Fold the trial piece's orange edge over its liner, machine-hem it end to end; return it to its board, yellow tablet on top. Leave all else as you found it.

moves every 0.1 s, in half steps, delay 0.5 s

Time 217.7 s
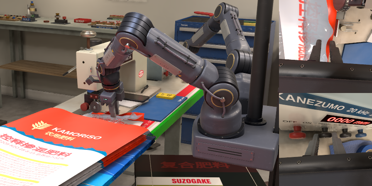C517 R543648840462573558535454581029e597558752 L475650655508596527539472588016e494554576

hold
L500502496498500501500
hold
L501502497
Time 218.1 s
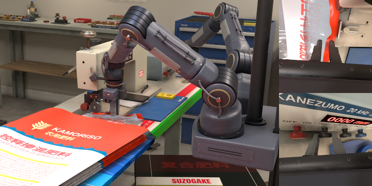C517 R543648840462573558535454581029e597558752 L475651655499600508539493592016e495551588

hold
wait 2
L501502497502498499500
L504504498502494499500
L504504498502492499500
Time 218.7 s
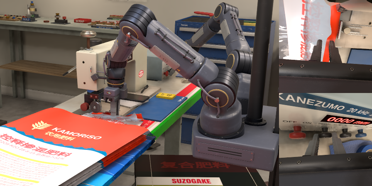C517 R543648840462573558535454581029e597558752 L475651655498600505539497592016e495550589

L504504498502492499500
L504504498502490499500
L504504500500490500500
L504504500500494500500
L504504498500496500500
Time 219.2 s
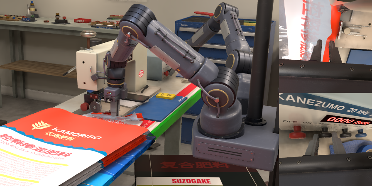C517 R543648840462573558535454581029e597558752 L475651655498600505536495593016e496550589

hold
hold
hold
R499496498487500506500 L504504498502498504500
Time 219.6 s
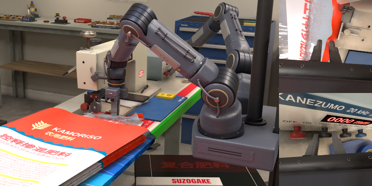C517 R543648840462573558535454581029e597558752 L475651656498600506531495595016e496550590

R499498498475500512500 L504504498501498506500
R501498497469500515500 L504504498500500504500
R501498497468500516500
R499496498468500516500
R499496498468500516500 L503504496500500500500
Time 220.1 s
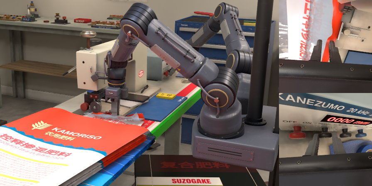C517 R543648840462573557535455582029e598559753 L475651656497600506530495595016e496549590

R499496498468500516500
R499496498468500516500
R499496498468500516500 L497502499502500504500
R499496498469500515500 L492502502503500510500
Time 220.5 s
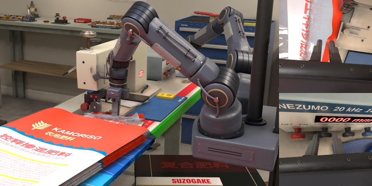C517 R543648840454580538539480590029e604566756 L475651656495600506530496595016e497548590

R499496498475500512500 L477502507505500520500
R499496498480500510500 L464502513509502527500
L460500515511504532500
R500496500500500500500 L459500517512504534500e513488523
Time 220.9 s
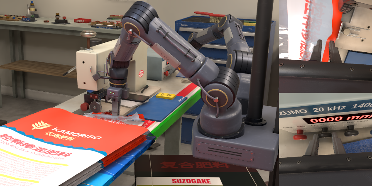C517 R543648839445582516539508592029e603578761 L475651656494600506530496595016e497548591

R501496502515500495500 L463498516512502530500
R501496502528500489500 L469498513510502526500
R501496502535502485500 L482498509506502517500
R501496502536502487500 L495498503
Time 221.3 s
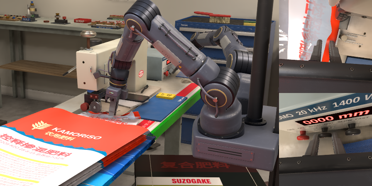C517 R543648839439579502538527588029e598589763 L469651658478597510532497595016e500545594

R501496502536500487500
R501496502535500485500
R501496502533500486500
R501496502535500485500
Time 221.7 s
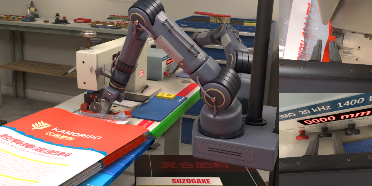C517 R543648839444582513539513591029e602577760 L462650662459590518534497594016e503543598

R501496502535500485500
R500496500533500486500
R500496500526500490500
R500496500517500494500
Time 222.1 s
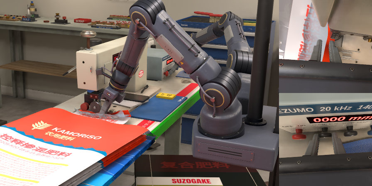C517 R543648840453581534539485591029e603566756 L462650662458589518534497594016e503543598

R500496500510500497500
hold
hold
L506488495
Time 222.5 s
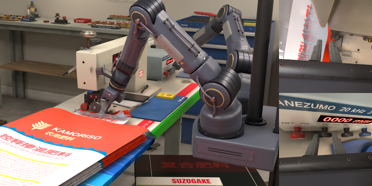C517 R543648840461575553536459584029e598559753 L462650662458589518534497594016e503543598

L512474492
L514462493
L517458494501502497539
L526468494504508480500
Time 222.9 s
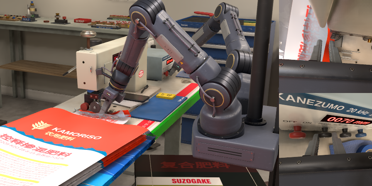C517 R543648840463573557535454582029e597558752 L462650662458589518534497594016e503543598

L534482492507514463540
L539492493504514454540
L543494493501514451533
L537496493496510460500
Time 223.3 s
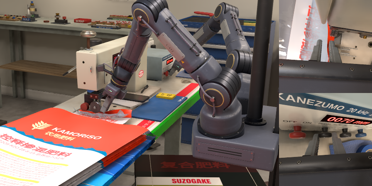C517 R543648840463573557535454581029e597558752 L464644661459589518534497594016e507539594

L528500493492504470500
L516500497495500485500
L505500497497500495500
hold
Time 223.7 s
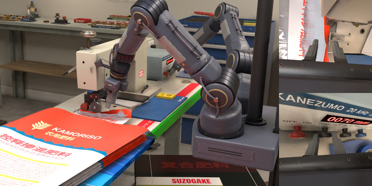C517 R543648840462573557535454582029e597558752 L472641660486596524540484590047e501544582

hold
hold
hold
L500518496500500500493
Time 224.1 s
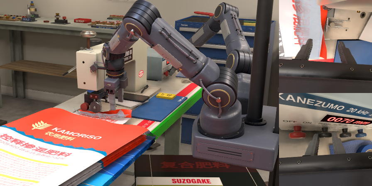C517 R543648840462573557535454581029e597558752 L477640659505598520539480590059e498547582

L499536494503498501489e484520499
L499534494
L499520494502500499500
L500516496502500499500
L500512496504500498494
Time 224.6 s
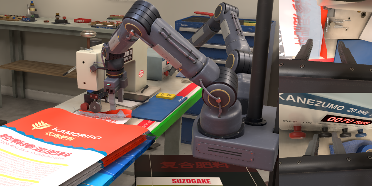C517 R543648840462573557535454581029e597558752 L476642659505598520539480590059e498547582

L501512497
L500510496504500498495
L499506494506500499500
L498502492508500498495
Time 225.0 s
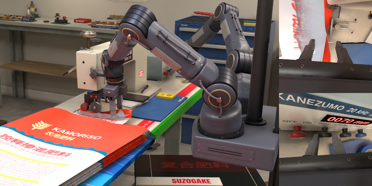C517 R543648840462573557535454581029e597558752 L476648658505598521539478590048e495551582

L498502492509500496500
L498500492511502495496
L498500492514502493500
L498500492514500493495
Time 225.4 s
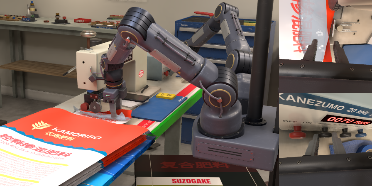C517 R543648840462573557535454581029e597558752 L476650658506597525538475589036e494552580

L498502492511500495500
L499500494508500498496
L499502494502500499500
L498504492495500503500
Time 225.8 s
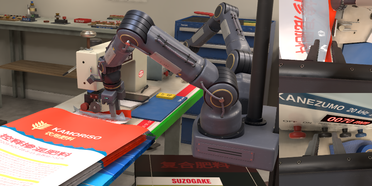C517 R543648840462573557535454581029e597558752 L475650657510594532538467586027e494554574

L499506494487500506500
L499508494480498510500
L500510496472498511500
L501510493469498513497
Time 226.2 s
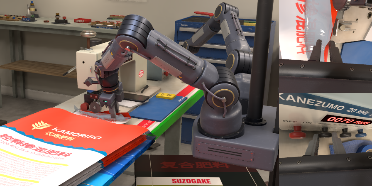C517 R543648840462573557535454581029e597558752 L475650655512592537537461584018e493556571

L501510493469498513500
L500510496472498511500
L501506497484500508500
hold
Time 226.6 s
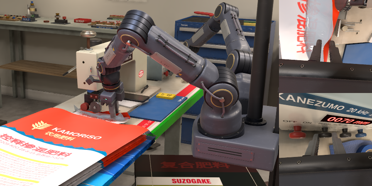C517 R543648840462573557535454581029e597558752 L475650655506597524539476589017e495552579

L500504496498500501500
hold
hold
hold
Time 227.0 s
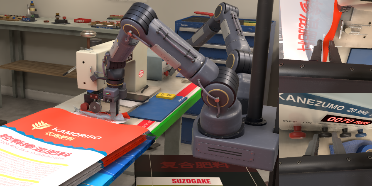C517 R543648840462573557535454581029e597558752 L474651655498600506539495592015e497549590

L502504499500496500500
L505504502500492500500
L506504504500490500500
L507504505500490500500
L506504508500490500500
L505504506500490500500
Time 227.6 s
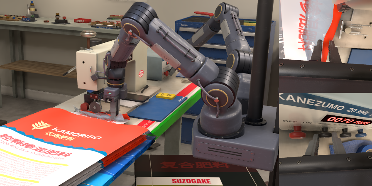C517 R543648840462573557535454581029e597558752 L474651655498600506539496592015e497549590

L506504504500492500500
L505504502
L504504500500498500500
hold
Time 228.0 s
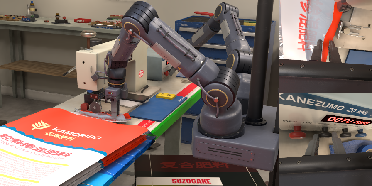C517 R543648840462573557535454581029e597558752 L475651656498600506532496594015e497548592

hold
L502504499
L501498497
hold
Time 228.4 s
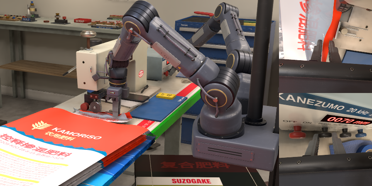C517 R543648840462573557535454581029e597558752 L476651657497600505528496596015e498548593

hold
L502500499
hold
L501500497500500500506
L502502499
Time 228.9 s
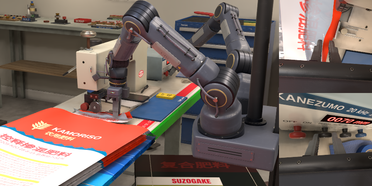C517 R543648840462573557535454581029e597558752 L476651657497600505528496596014e498548593

L502504499
hold
L501504497499500498505
L501504493496498500500
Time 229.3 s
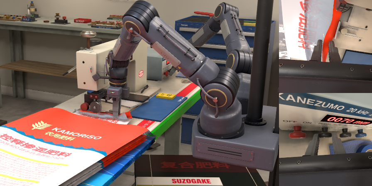C517 R543648840462573557535454581029e597558752 L476651657497600505528496596014e498548593

L500504491492498502500
L500504491495500503500
L500502491
L500502491504500498500
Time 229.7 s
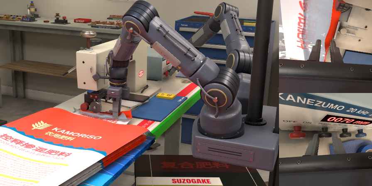C517 R543648840462573557535454581029e597558752 L476651658497600505528496596025e497548593

L500502496510500497500
L501502497515500495500
L500500496521500492497
L500500496525500492500
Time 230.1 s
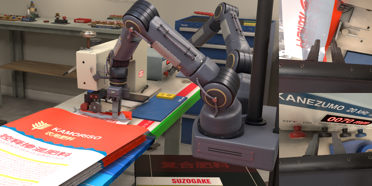C517 R543648840462573557535454581029e597558752 L476652657496600501528500596025e498548595

L502500495525500492494
L502500495522500494500
L499500494518500496495
L499502494512502497500
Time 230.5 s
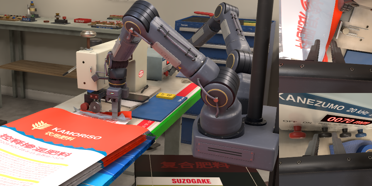C517 R543648840462573557535454581029e597558752 L476651656500599511528489595025e497548589

L499504494502500499500
L499506494490500503500
L499508494480500505500
L500510496469498508500
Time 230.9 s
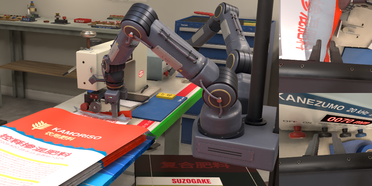C517 R543648840462573557535454581029e597558752 L476650656504596527527473592016e496549579

L500510496467498509500
L500508496479498508500
L500506496491500504497
L500504496498500501500
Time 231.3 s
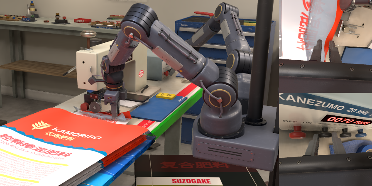C517 R543648840462573557535454581029e597558752 L475651655502598521528479594015e497549582

hold
L500504496500500500509
hold
hold
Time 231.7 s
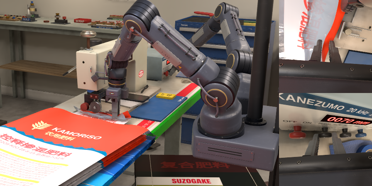C517 R543648840462573557535454581029e597558752 L475651655497600505528496596016e498547592

hold
hold
hold
L503504501
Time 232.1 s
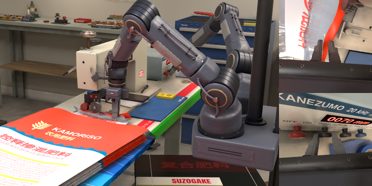C517 R543648840462573557535454581029e597558752 L475651655497600505528496596013e498547592

L505504506
L507504510
L507504510e494510505
Le492510502
L503500501
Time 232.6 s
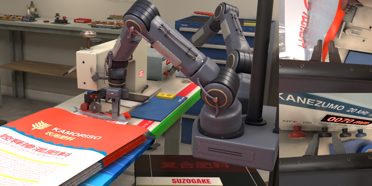C517 R543648840462573557535454581029e597558752 L475651655497600505528496596015e498547592

L502486499
L502470499502500499529
L499466498505502497500
L497472499509506496500
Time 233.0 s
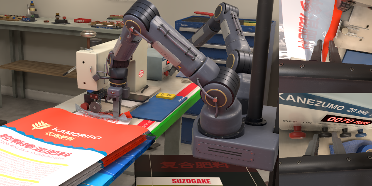C517 R543648840462573557535454581029e597558752 L477651657497600505528496596015e498548593

L496482502512512492500
L496486502515514490500
L496490502515514490500
L498492501513510494500
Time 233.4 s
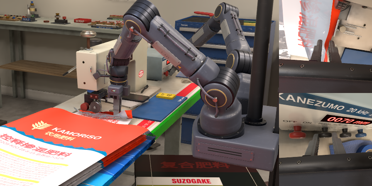C517 R543648840462573557535454581029e597558752 L477648658498600506528495596015e499546591

L500496500
L501498497502502499500
hold
hold
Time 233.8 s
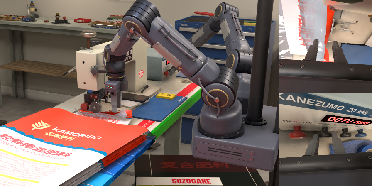C517 R543648840462573557535454581029e597558752 L476644658505599515535484592044e497548585

L500512496507500497496
L499522494514500493491
L499522494514498493500
L500514496513498494500
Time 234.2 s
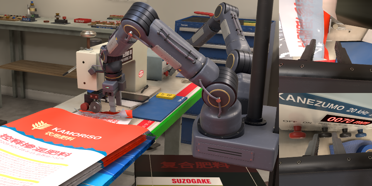C517 R543648840462573557535454581029e597558752 L476643658507598519538480590044e497548583

L501510497515500495500
L501508497515500495500
L500508496513500494500
L499506498511500495496
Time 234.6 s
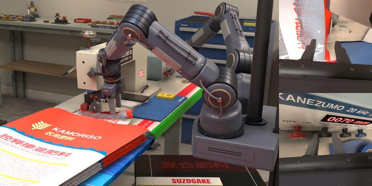C517 R543648840462573557535454581029e597558752 L475646658511596525537473589035e495552579

hold
L501504497502500499492
L500502496505500497500
L499500494510500497496
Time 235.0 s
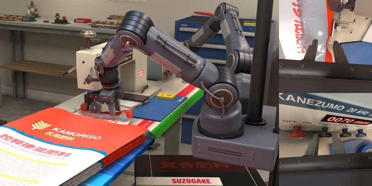C517 R543648840462573557535454581029e597558752 L475649657514593535536462585035e493556574

L499502494510500497500
L499502494507500497496
L499504494502500499500
L499504494496500502500
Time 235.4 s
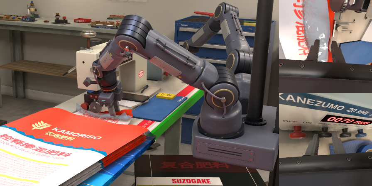C517 R543648840462573557535454581029e597558752 L475649657516591539535458584026e492557571

L499506494487500506500
L500508496479500508500
L500510496470500512500
L500510496467500514497
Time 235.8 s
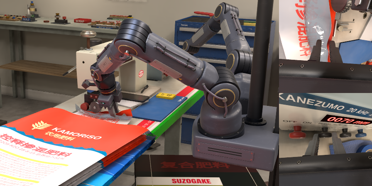C517 R543648840462573557535454581029e597558752 L475649656518588544534452581018e492559568

L502512495467500514500e508480563
L501510493470500512500
L499510494474500510500
L501508497478500510500
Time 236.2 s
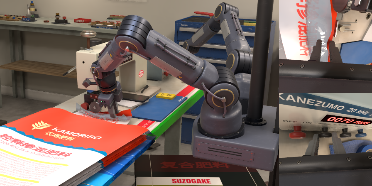C517 R543648840462573557535454581029e597558752 L475650656514593534536463586017e493554576

L501506497486500507500
hold
hold
hold
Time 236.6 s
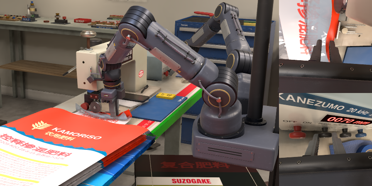C517 R543648840462573557535454581029e597558752 L474651656505599512539487591014e495550588

hold
hold
R499498498487500506500 L504504498501498506500
R499498498475500512500 L504504500503500510500
